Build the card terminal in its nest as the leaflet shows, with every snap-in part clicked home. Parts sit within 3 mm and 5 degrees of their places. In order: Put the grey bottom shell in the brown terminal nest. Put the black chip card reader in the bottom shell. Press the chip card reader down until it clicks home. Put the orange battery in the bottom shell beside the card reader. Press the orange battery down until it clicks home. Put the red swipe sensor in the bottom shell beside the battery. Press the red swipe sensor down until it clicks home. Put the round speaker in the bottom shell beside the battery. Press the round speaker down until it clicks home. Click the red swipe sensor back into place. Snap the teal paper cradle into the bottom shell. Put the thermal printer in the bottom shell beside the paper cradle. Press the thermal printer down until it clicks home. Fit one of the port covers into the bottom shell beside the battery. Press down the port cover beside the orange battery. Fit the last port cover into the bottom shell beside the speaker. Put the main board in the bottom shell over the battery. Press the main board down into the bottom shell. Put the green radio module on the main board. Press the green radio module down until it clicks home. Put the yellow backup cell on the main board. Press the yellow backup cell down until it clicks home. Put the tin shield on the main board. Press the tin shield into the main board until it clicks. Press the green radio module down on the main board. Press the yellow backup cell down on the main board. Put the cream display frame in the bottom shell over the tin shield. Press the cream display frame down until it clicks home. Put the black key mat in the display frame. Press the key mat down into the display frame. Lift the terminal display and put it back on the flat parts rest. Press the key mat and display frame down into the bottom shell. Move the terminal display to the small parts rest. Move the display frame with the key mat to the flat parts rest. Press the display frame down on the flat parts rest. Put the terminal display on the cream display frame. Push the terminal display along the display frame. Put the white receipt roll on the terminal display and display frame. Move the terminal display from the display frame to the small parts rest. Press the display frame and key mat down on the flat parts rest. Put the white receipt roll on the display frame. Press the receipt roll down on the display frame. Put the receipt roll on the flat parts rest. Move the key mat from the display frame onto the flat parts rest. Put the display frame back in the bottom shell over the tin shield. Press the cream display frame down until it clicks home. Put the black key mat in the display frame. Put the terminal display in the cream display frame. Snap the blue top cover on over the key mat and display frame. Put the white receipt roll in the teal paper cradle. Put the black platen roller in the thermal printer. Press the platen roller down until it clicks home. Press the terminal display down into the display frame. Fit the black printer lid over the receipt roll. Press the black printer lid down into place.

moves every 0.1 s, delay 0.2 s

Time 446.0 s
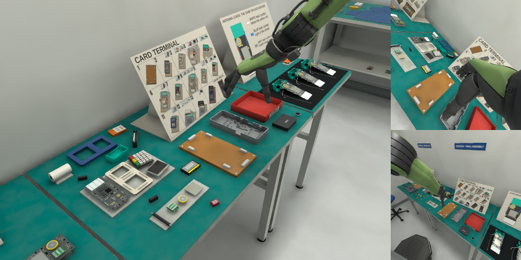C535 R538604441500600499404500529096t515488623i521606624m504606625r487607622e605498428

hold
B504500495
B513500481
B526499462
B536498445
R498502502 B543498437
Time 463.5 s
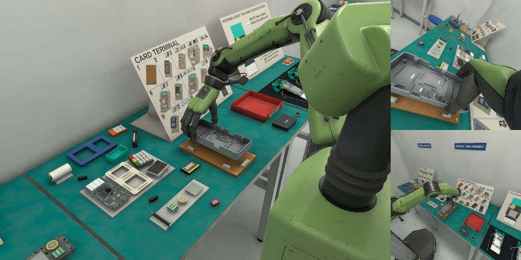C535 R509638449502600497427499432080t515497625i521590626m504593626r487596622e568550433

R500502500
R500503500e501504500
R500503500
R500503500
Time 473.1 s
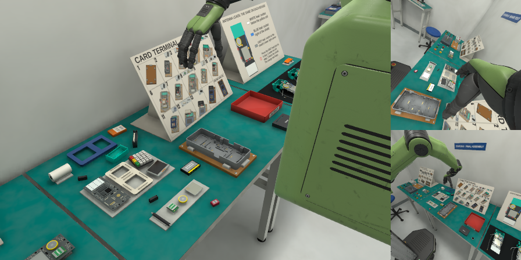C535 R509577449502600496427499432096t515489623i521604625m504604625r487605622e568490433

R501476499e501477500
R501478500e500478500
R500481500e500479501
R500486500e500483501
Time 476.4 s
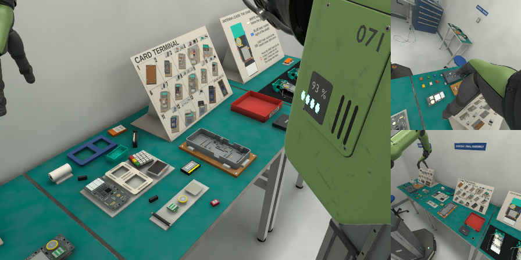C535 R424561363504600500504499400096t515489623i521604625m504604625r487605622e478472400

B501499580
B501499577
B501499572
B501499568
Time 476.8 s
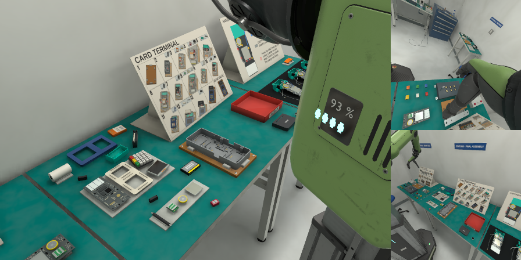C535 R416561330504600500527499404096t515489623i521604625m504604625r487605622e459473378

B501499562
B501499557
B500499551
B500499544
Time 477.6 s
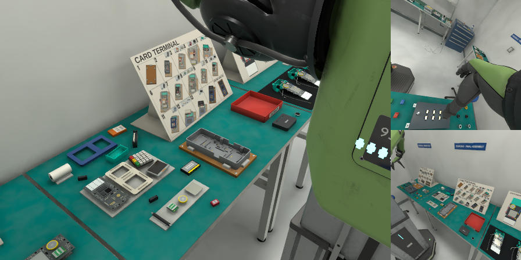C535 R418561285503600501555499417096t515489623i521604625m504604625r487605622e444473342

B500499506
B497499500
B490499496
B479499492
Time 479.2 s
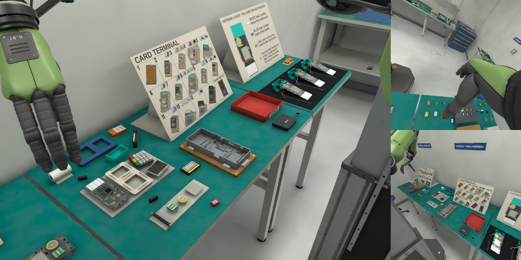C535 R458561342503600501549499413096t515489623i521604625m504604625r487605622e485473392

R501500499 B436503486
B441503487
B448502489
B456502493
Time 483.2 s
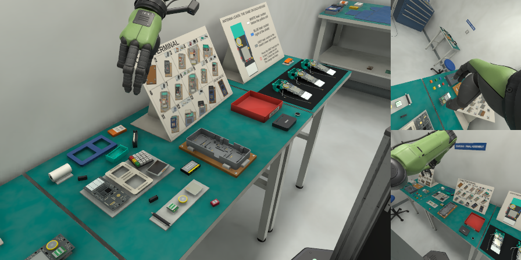C535 R473569392476595481488478403059t515510625i524584625m506584626r490540565e533489459

R484508514494516504500t500498500i500500501m500500501
R486508515494516503500i500499500m500499500
R486509516494516503500m500501500
R487509516495517503500
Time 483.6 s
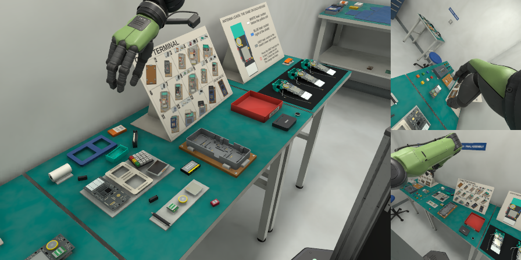C535 R465572398466592479468468411051t515514625i524580626m506580626r490540566e536497466

R489510516495517502500
R490511516495516501500
R492512517495516501500m500499500
R493513518495517501500
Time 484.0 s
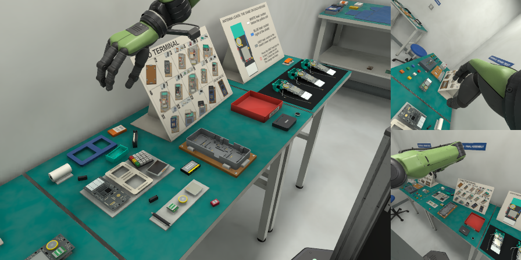C535 R460576404459589481449460424052t515513624i524580625m506581626r490540566e539506472

R494514518495517501500
R496515518495517500500
R497515517495517499500
R499516517495517499500
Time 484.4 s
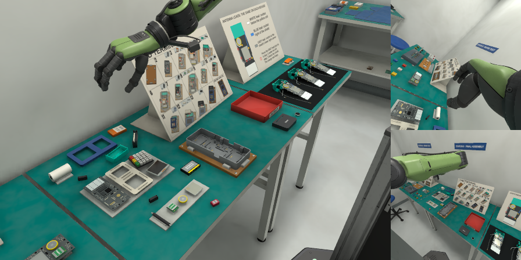C535 R456582411454588485433455441052t515513624i524580625m506580626r490540566e543517476

R501518517495517499500
R503519517496516498500
R504520516496516498500
R505520514496517497500
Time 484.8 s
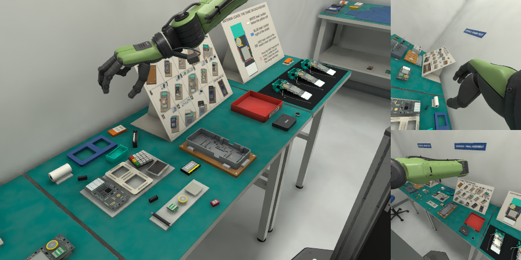C535 R455589418453588489420453463052t515513624i524580625m506580626r490540566e547527478

R508521512496517497500
R510522511496516496500
R512522510496516496500
R513523509496516495500
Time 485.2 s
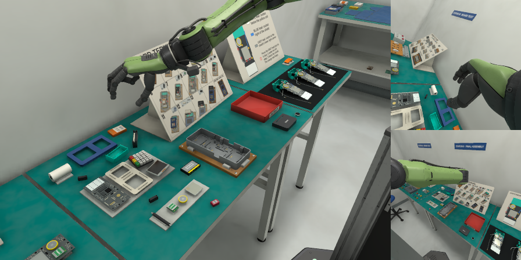C535 R458597423455589495412455485052t515513624i524580625m506580626r490540566e552539478

R515525508496516495500
R517525506496516494500
R519524505496516494500
R521524502496516493500
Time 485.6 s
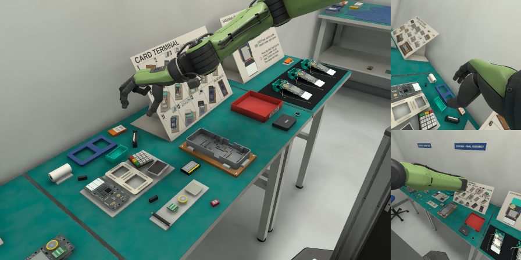C535 R463607427461592499408462509052t515513624i524580625m506580626r490540566e557550476

R523525500497515493500
R525526498497515492500
R526525496497515492500
R527524493497515491500
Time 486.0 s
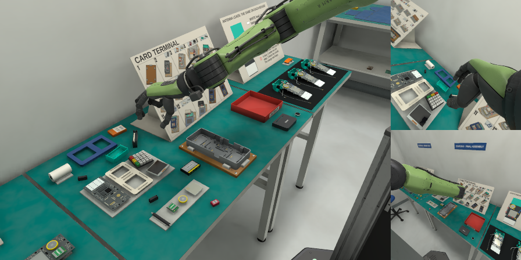C535 R472617428471596502409472531052t515513624i524580625m506580626r490540566e562561471

R529524491497514490500
R531524488497514490500
R533522486497513490500
R531519486497512490500
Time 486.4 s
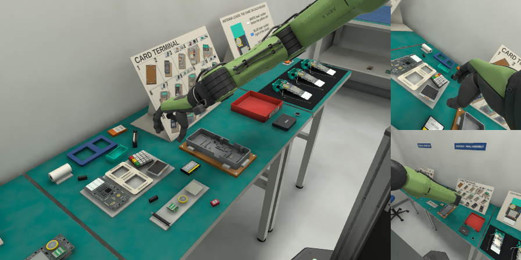C535 R484627425485599502415486551052t515513624i524580625m506580626r490540566e567571465

R525514488498509492500
R516509491499506494500
R508505495
R502502498
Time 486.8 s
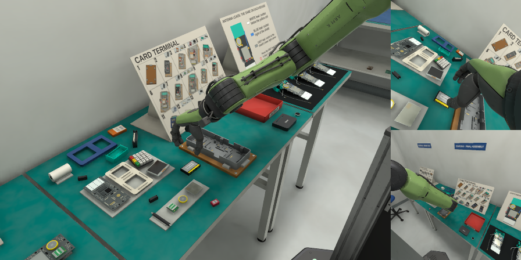C535 R496634420498600499423499564052t515513624i524580625m506580626r490540566e571579458

hold
hold
R499500500t500503500i500499500m500498500
R498500501t500510499i500495500m500495499r500500498
R498499501501500500500t500504500i500498500m500498500r500500499
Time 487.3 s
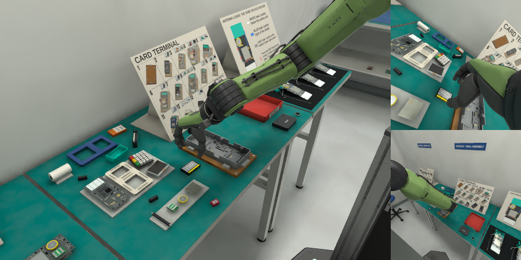C535 R497635420500600499424500565051t515513624i524580625m506580626r490540566e572580456

Rt500498500m500501500r500500501
Rr500500501
Rt500497500i500501500m500501500
hold
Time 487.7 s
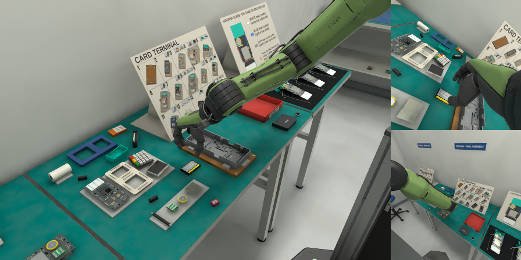C535 R496635420500600500424500565046t515517624i524578626m506578625r490540566e572580456

hold
R500501500
Re500503501
R501502500
hold
R500501499
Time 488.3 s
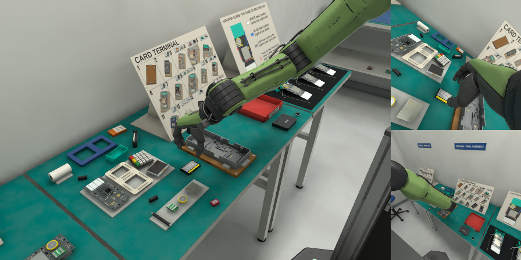C535 R496635420500600500424500565048t515515624i524578626m506578625r490540566e572581456

R500502499e500503500
R500503499
R500503500
R500503500e500503500
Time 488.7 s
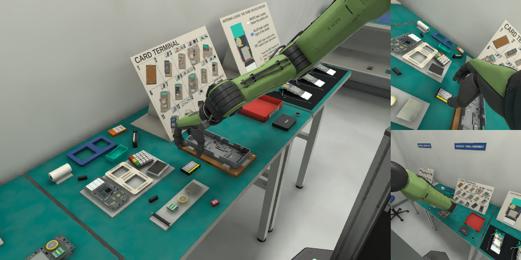C535 R496636420500600500424500565048t515515624i524578626m506578625r490540566e572582456

R500504500
R500504500e500505501
R500504500
R500504500e500505500
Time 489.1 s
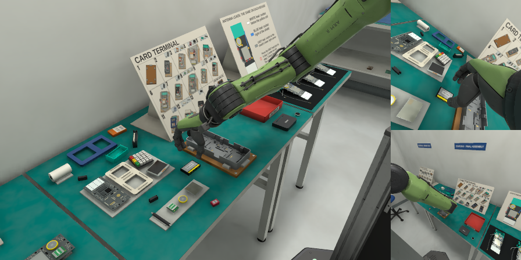C535 R496637420500600500424500565048t515515624i524578626m506578625r490540566e572583456

R500504499
R500505499e500506500
R500505500
R501505500e500506501
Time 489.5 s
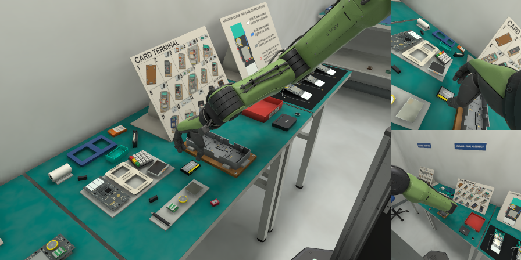C535 R496639420500600500424500565048t515515624i524578626m506578625r490540566e571585456

R500505500
R500506500e500507500
R500505500
R501505499e500507501
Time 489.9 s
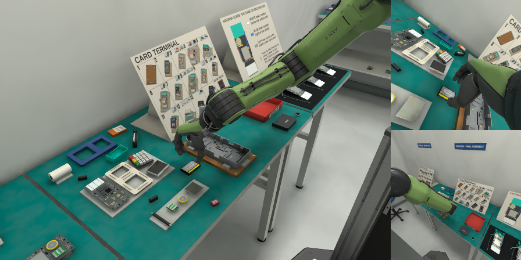C535 R496641420500600500424500565048t515515624i524578626m506578625r490540566e572587456

R500505499
R500506500e500507500
R500506500
R500506500e500506501
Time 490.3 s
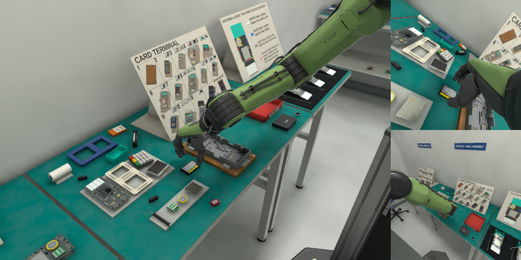C535 R496644420500600500424500565048t515515624i524578626m506578625r490540566e572589456

R500505500
R500505500e500506500
R500505499
R500505499e500506500
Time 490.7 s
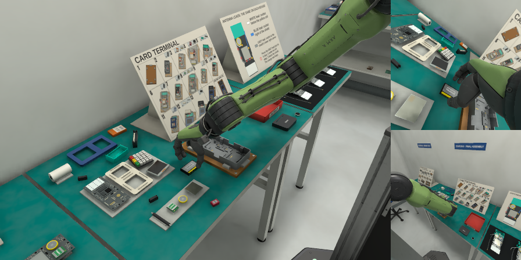C535 R496646420500600500424500565048t515515624i524578626m506578625r490540566e572592456

R500504500
R501505500e500506501
R500504500
R500504500
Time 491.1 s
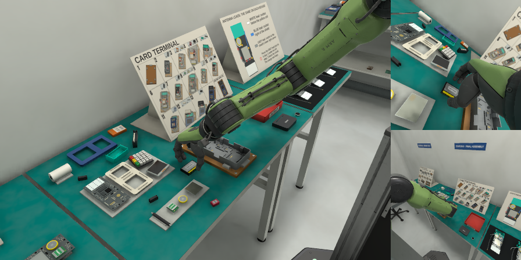C535 R496648420500600500424500565048t515515624i524578626m506578625r490540566e572594456

R500503500e500504500
R501504500
R500504500
R500503499e500503500
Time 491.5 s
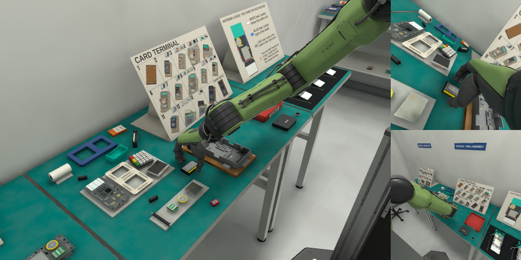C535 R496650420500600500424500565048t515515624i524578626m506578625r490540566e572595456

R500503499
hold
R500501500
R500502500
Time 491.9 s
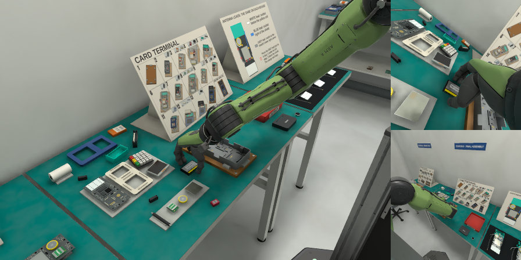C535 R496651420500600500424500565048t515515624i524578626m506578625r490540566e572597456

Re500503501
hold
hold
R499500500
hold
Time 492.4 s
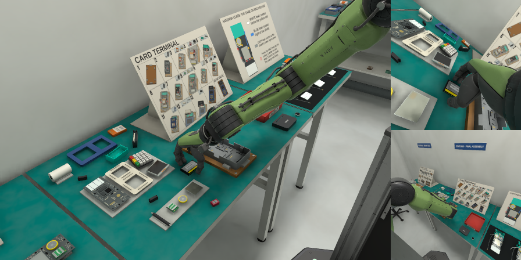C535 R496652420499600500424499565048t515515624i524578625m506578625r490540566e571598456

hold
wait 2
Rt500505500i500495500m500495500
hold
Rt500505500i500495500m500495500
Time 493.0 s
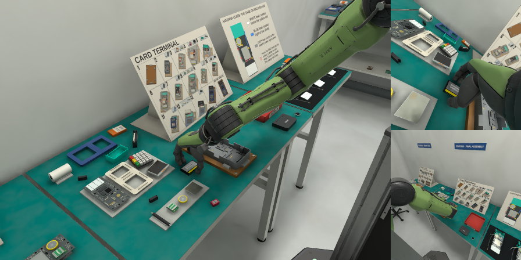C535 R496652420500600500424500565048t515515624i524578625m506578625r490540566e571598456

Rt500504500i500495500m500495500
Rt500504500i500495500m500495500
Rt500504500i500494500m500495500
Rt500504500i500494500m500495500
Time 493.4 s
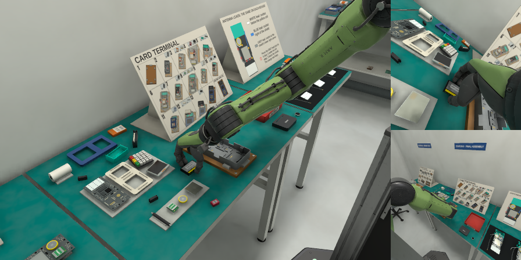C535 R496652420500600500424500565037t515520624i524572626m506572625r490540566e571598456

Rt500501500i500494500m500495500
Rt500505499i500498499m500498499
Rt501512498i499495498m500496498r500500498
Rt502519496i499493498m499494497r500500497
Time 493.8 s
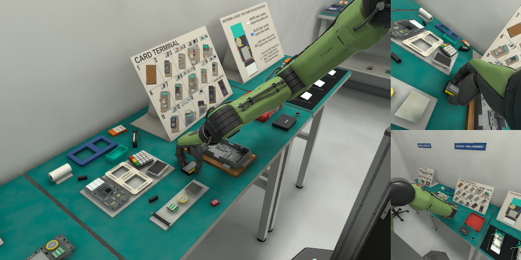C535 R496651420500600500424500565031t515520625i524567626m506567626r490540566e571598456

Rt502519495r500500497
Rt502519495i499491498m500492497r500500497
Rr500500497
Rt501518496m500491497r500500497
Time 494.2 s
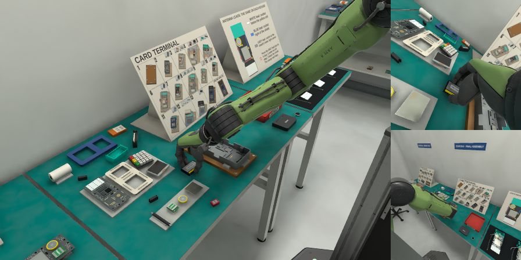C535 R496652420500600500424500565029t515523624i524567626m506567625r490540563e571598456

Rr500500497
hold
Rr500501497
hold
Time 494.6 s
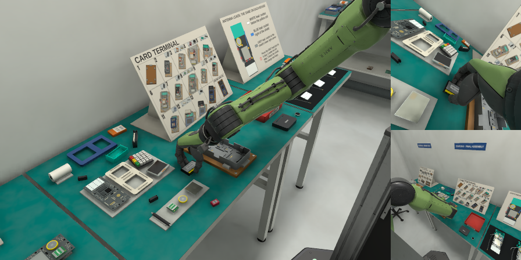C535 R496652420500600500424500565029t515523624i524567626m507567625r490540559e571598456

R500495500e501494501
R501486500r500501499e501485501
R500479500e501478501
R500479501e500478501
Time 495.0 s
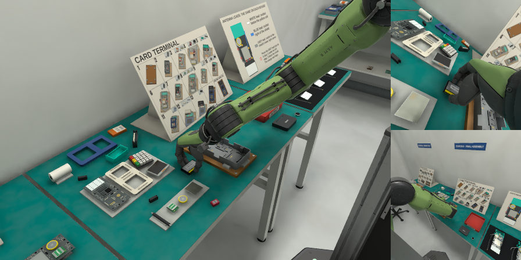C535 R496650420500600500424500565029t515523624i524567626m507567625r490541556e571597456

R500484500e500484500
hold
hold
hold
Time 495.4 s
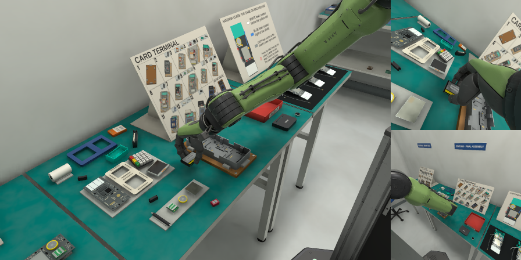C535 R496643420500600500424500565029t515523624i524567626m507567625r490542556e571589456

hold
R501499501
R508497504501500501500
R516494508
R525491512502500502500
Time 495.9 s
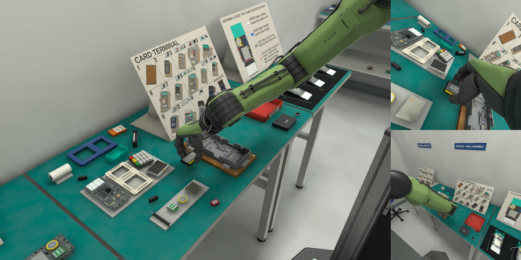C535 R496643420500600500424500565029t515523624i524567626m507567625r490542556e571589456

R531489515502500502500
R529490512502499502500
R523493507
R519498503500499500500
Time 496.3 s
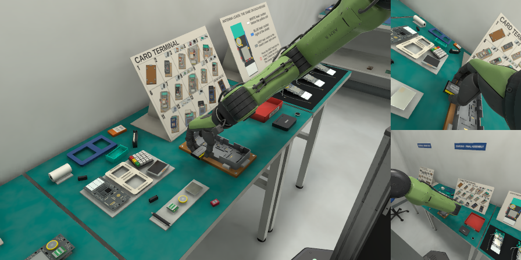C535 R505639425497600503424496565029t515523624i524567626m507567625r490542556e576584465

R520502503499499499500
R527505505499499498500
R533505507498499497500
R531504507
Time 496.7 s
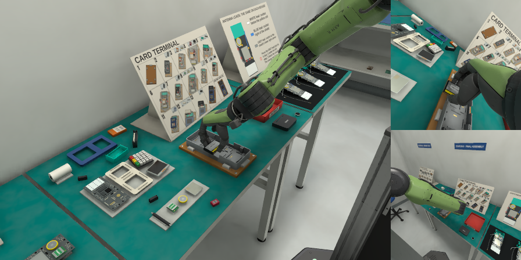C535 R514638428496600503423495563029t515523624i524567626m507567625r490542556e580578472

R523502505499499498500
R513502502
hold
hold
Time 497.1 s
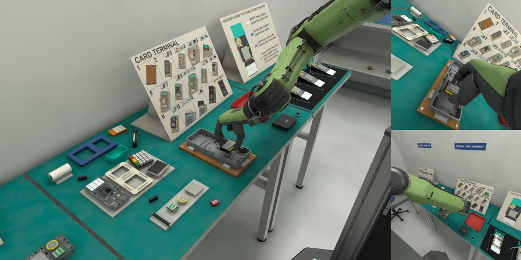C535 R526639431499600501422499562029t515523624i524567626m507567625r490542556e585573479

hold
hold
hold
R500501500
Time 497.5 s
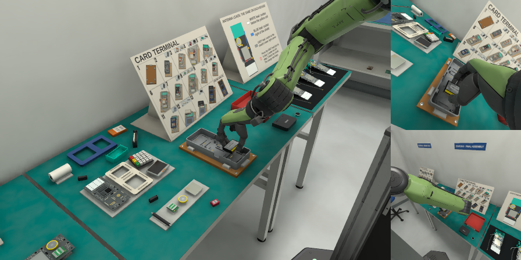C535 R527640431500600501422499562029t515523624i524567626m507567625r490542556e585572479

hold
R500502500
R500503499t503518495r500501500e500503501
R500504499
R500504499
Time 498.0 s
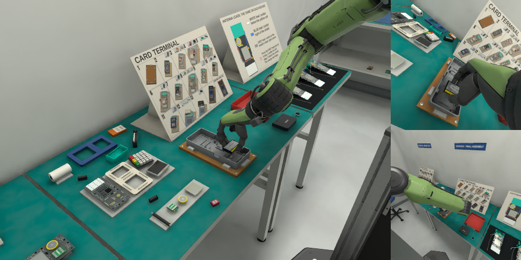C535 R527640431500600500422500562029t515523624i524567626m507567625r490542556e585573479

R500504500e500503501
R501504500
R501505500e499505501
R500505500
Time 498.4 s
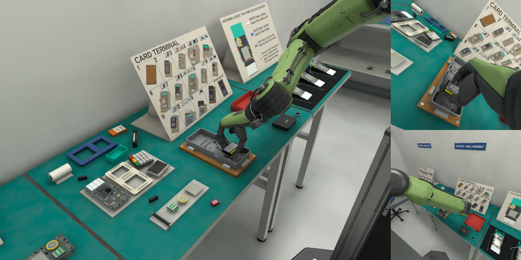C535 R527642431500600501422499562029t516523624i524567626m507567625r490543556e585574479

R500505500t501518496i499490497m499492498e500505500
R500505499
R500505499e500505500
R500505499
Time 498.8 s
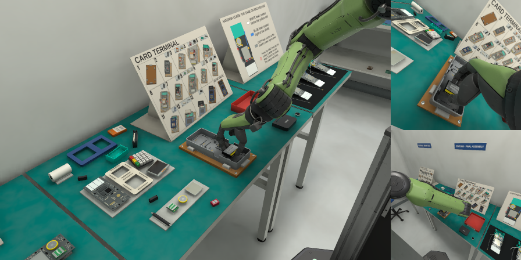C535 R527644431500600501422499562029t516523624i524567626m506567625r490543556e585577479

R501505500e499504501
R500504500
R500503500
R500503499
